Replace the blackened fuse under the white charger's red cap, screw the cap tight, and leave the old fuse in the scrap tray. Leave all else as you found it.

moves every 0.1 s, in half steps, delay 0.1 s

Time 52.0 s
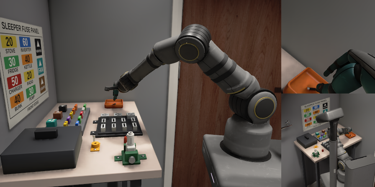C514 R468560483471586542483452586010t512523605i513555606m506537562e537498393

R497446392494488492500
R498466380493484490500
R496486374492482489500e558464477
R496496371492480486500
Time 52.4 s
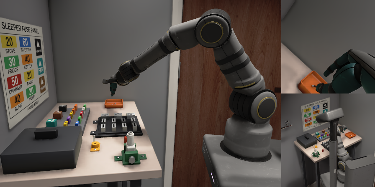C514 R468551464472588538475455586010t512523605i513555606m506537562e549487390

R495500369490480487500
R496500371490480487500
R494500372490478487500
R494500372492478486500
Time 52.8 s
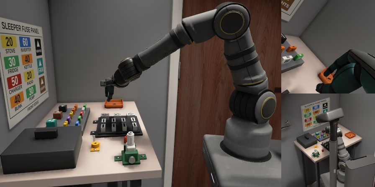C514 R467551440475592530461462584010t512523605i513555606m506537562e558482387

R494500372490478487500
R496500371490480487500
R496504374489478486500
R494512375488474484500
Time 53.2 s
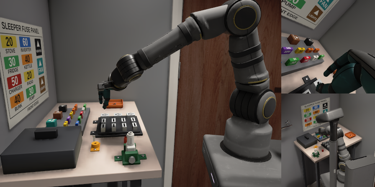C514 R467551417479595522447470580010t512523605i513555606m506537562e563480386

R494524388487468480500
R496534401486464478500
R495538419486466481500
R495538434486468481500
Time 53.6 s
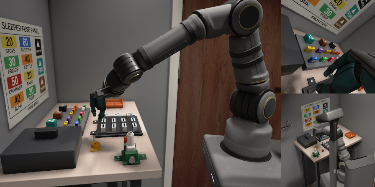C514 R466556397488599512430483569010t512523605i513555606m506537562e563481385

R497530452489474486500
R498522467492480489500
R498512484
hold
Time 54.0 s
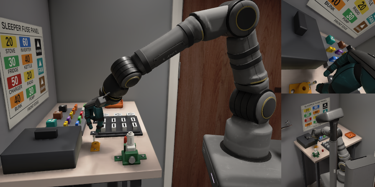C514 R466561388495600504419493559010t512523605i513555606m506537562e561482384

hold
hold
R501510502e498502491
R501520502499500498500t500501500i500498500e494504489
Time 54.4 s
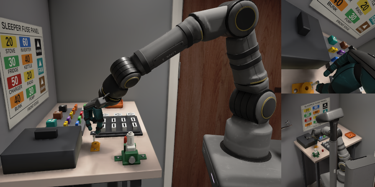C514 R466561387495600504419494558010t512523605i513555606m506537562e560482384

R500528500
R498526501
R500518503t500501500
hold
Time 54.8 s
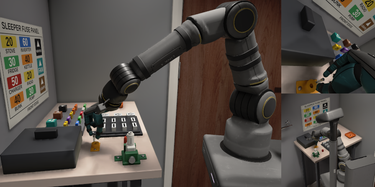C514 R466566387496600503419495558008t512524605i513553606m506537562e559483383

hold
hold
Rt500503500i500496500
Rt500505500i501494500
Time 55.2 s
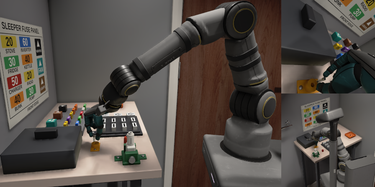C514 R466567387496600503419495558008t513525605i513553606m506537562e559483382

R498498501t500505500i501494500
Rt500505500i501493500
Rt500505500i501494500
R500500500t500505500i501495499
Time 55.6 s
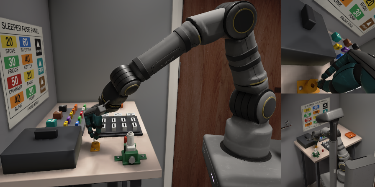C514 R466566387496600503419495558000t513530605i514547606m506537562e559483382

Rt501504498i501495498
Rt501508497i501491497m500500498
R498498501t501509496i501490496m500500497
R500490503
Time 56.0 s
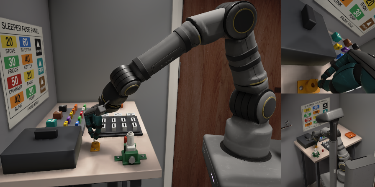C514 R466567387496600503419495558000t513531605i514545606m506537561e559483382

R500476503m500500497
R501454502
R504434499
R514420492m500500497
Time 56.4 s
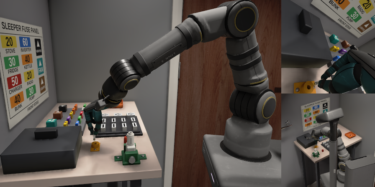C514 R466561387496600503419495558000t513531604i514545605m506537558e560482383

R530414483
R555422469
R577436455m500500498
R592458446
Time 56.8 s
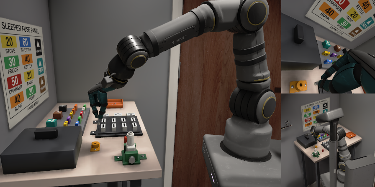C514 R472547383496600503419495558000t513531604i514545605m506537555e568479387

R595474444
R589490449m500501498
R578498457
R556504468
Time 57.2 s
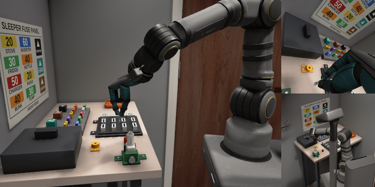C514 R488543374495600503419494558000t512531604i514545605m506538553e580476392

R536506481
R517504490
hold
R501500502500500500500
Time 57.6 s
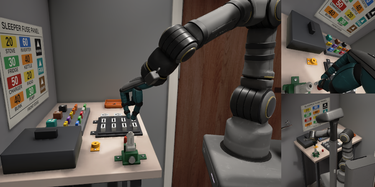C514 R495544370496600503419495558000t513531604i514545605m506538552e584475394

hold
hold
R498500501
R498504501
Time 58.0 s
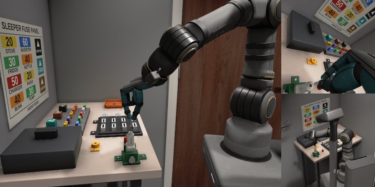C514 R495544370496600504419494558000t513531604i514545605m506538552e584475394

R497508502
R497512502
R496514505
R498514504502500499500
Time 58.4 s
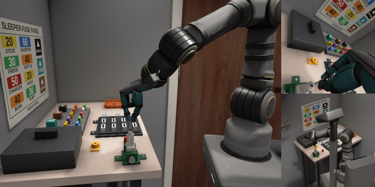C514 R495545370496600503419494558000t513531604i514545605m506538552e584475394

R498514504
R498514501
R498514501
R498512501
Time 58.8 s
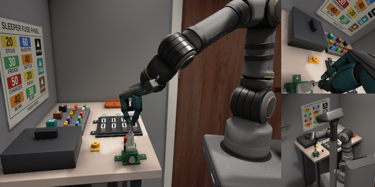C514 R494548370496600504419494558000t513531604i514545605m506538552e583475393

R500512503
R500512503
R500512503
R498512501
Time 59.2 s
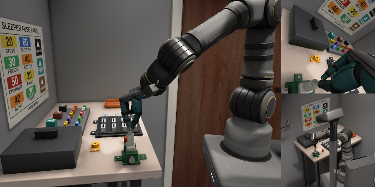C514 R494550371496600504419494558000t513531604i514545605m506538552e582476393

R498512501
R498510501
hold
hold
